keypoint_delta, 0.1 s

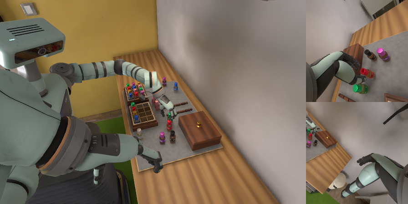R -63 266 137, 0 100 0, 96 0 27, 81, tips 13 -10 103, 18 89 104, 3 90 105. L 32 575 573, -2 100 0, -82 -2 57, 29, tips 13 -19 105, 18 -60 105, 3 -60 105. Base. Camera 685, -4 64 77, 100 7 0

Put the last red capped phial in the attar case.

R500500500 L507505495502500499502499499t500500500 B500500500
